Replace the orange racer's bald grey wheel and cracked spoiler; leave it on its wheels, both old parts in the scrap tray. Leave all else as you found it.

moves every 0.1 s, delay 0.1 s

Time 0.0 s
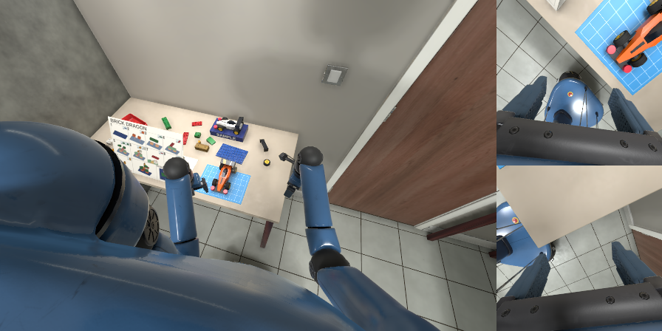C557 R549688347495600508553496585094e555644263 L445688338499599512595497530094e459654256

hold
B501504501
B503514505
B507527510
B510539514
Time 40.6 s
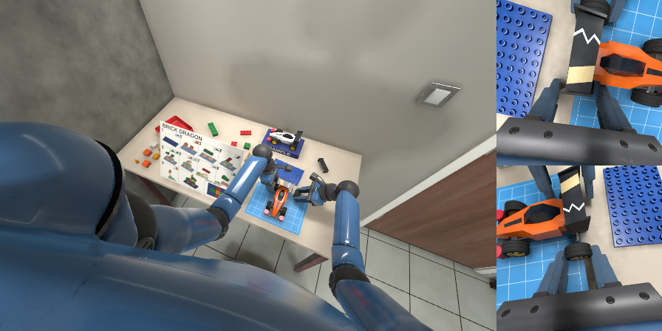C557 R556705344440575527541500591037e567647254 L532707355530595487460500408055e474648293

R499500500
L500500500500501500460
L500500500500501500460
L500499500500500500460
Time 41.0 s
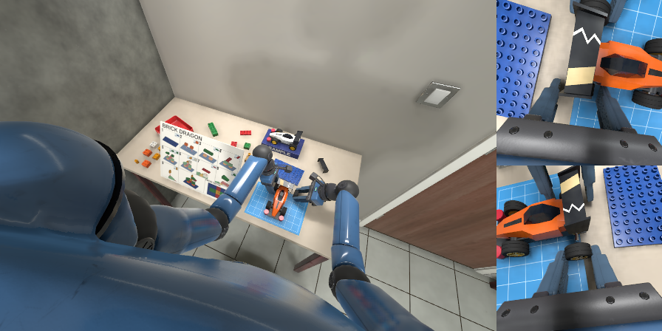C557 R556706344440575526541500591037e567647254 L532707355530595487460500409055e474648294

hold
hold
L500500500500500500460
L500500500500500500490
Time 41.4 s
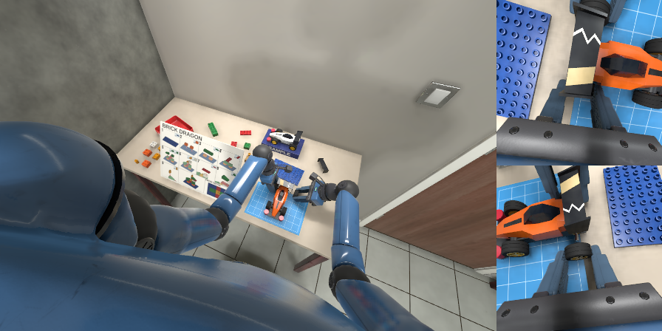C557 R556706344440575526541500591037e567647254 L532707355530595487460500409037e474648294

L500500500500500500490
L500500500500500500490
L500498500499500499500
L500497500499500498500
hold
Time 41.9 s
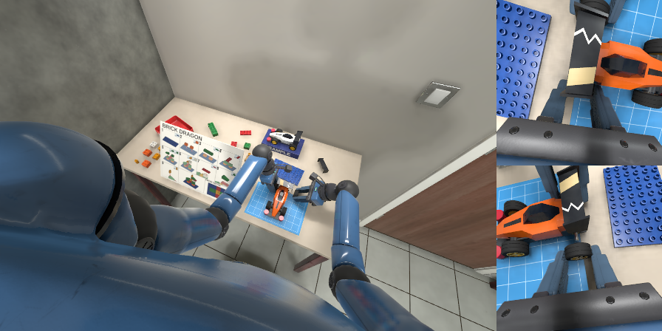C557 R556706344440575526541500591037e567647254 L532707355531594486460500409037e474648294

hold
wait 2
R498500501
R496500502
R494500503
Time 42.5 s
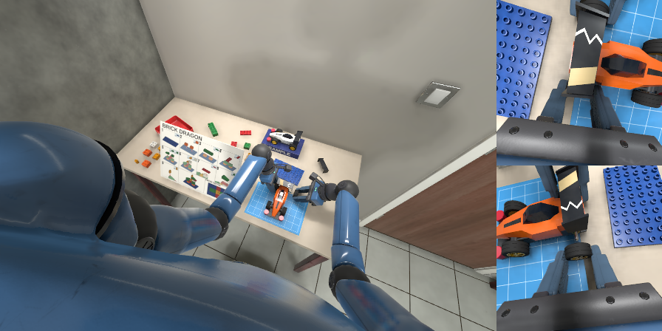C557 R556706344440575526541500591037e567647254 L532707355531594486460500409037e474648294

R492500504
R492500504500500501500
R493500503
R494499502
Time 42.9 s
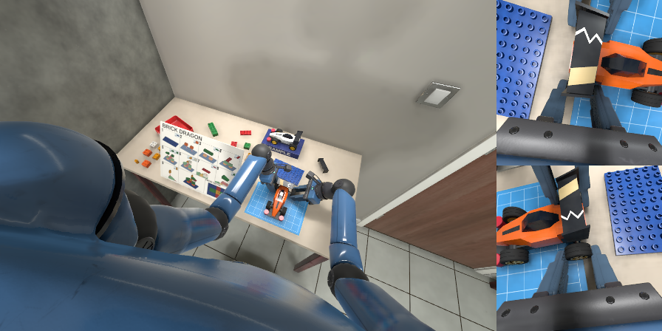C557 R553706346439575526540501591037e566647255 L532707355531594486460500408037e474648294

R496499501 L501500499
R496499501 L502500498500500499500
R495499502501499501500 L504499497
R493498503 L507499496499500498500
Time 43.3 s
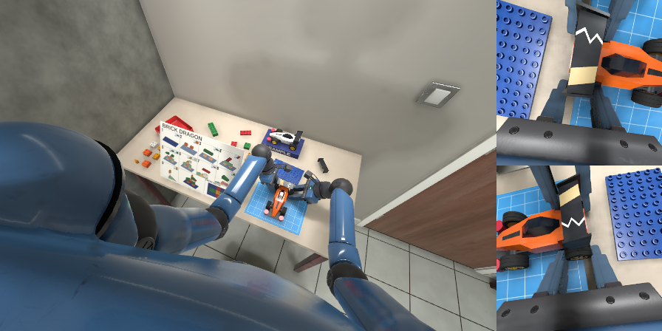C557 R551706346439575526541501591037e566647255 L532707355532594486460500408037e474648294

R491498503501500502500 L509499495
R489499504502500503500 L510499495499501497500
R487499504 L512500494
hold
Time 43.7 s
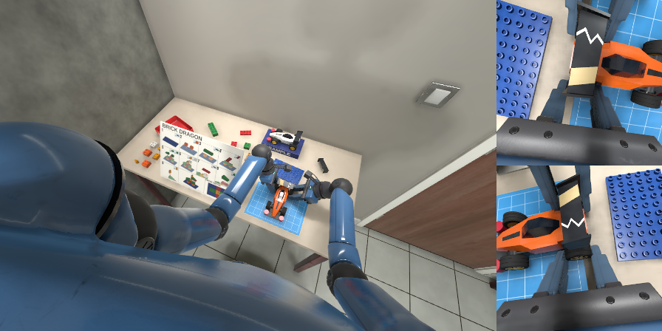C557 R551706347439575527540500592037e566647255 L533707355532594486460500408037e474648293

hold
R490498504501499502500 L508499496
R494499503 L505500497499501498500
R498500501500500501500 L501501499500500500500
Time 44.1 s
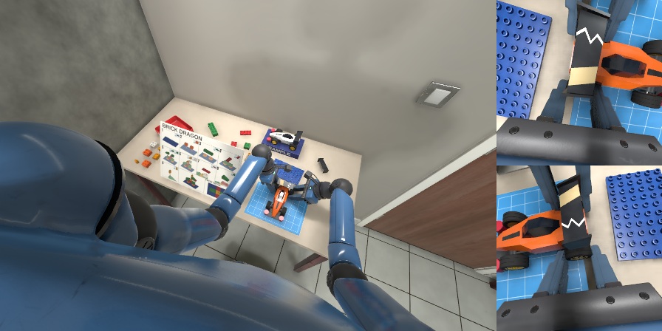C557 R551706346439575526540500592037e566647255 L533706355532594486460500408037e474648293

R501500500500500500500 L499500500500500501500
L498500500
R502499499
R502499499500501499500
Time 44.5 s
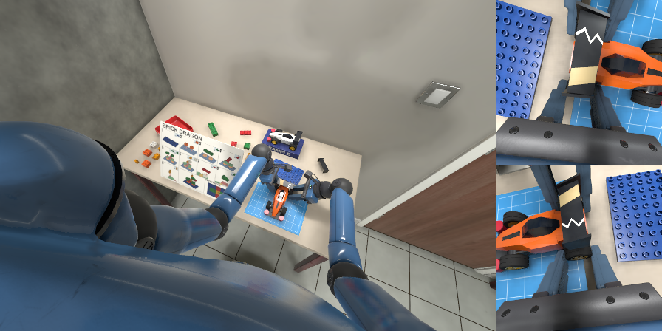C557 R551706347439575526540501592037e566647256 L533707355531594486460500409037e474648294

hold
hold
hold
R501501500500500500500 L499502500
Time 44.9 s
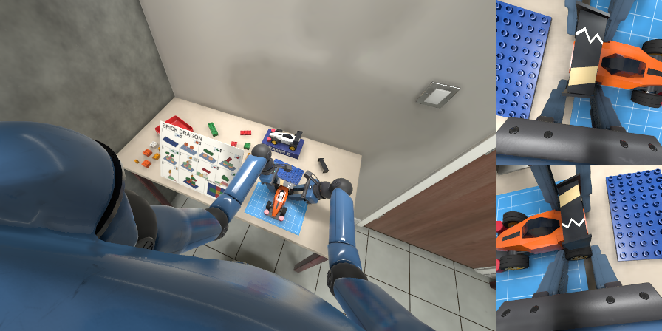C557 R551706346439575526540500592037e566647255 L533707355532594486460500409037e474648294

R500502500500500500519 L499503500500500500519
hold
hold
R500500500 L500500500
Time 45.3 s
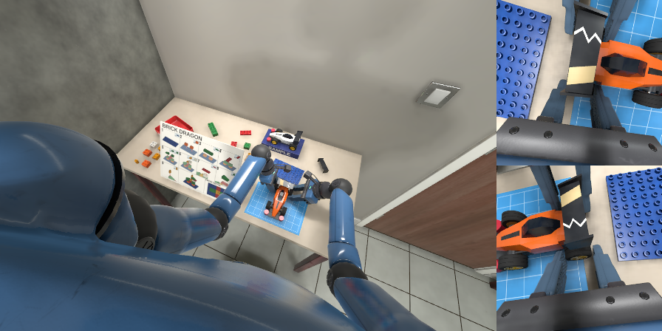C557 R551706347439575526540500592049e566647255 L532707355532594486460500409037e474648294

hold
hold
L500499500
R501499500 L499495500
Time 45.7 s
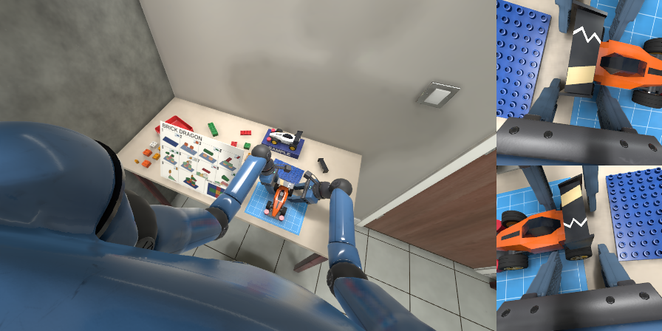C557 R551707347439575526540500592056e566647255 L533707355532594486460500409056e474648294

R502497499 L497489501
R502494499 L496481502
R503492498 L494474502
R505490497 L491469503
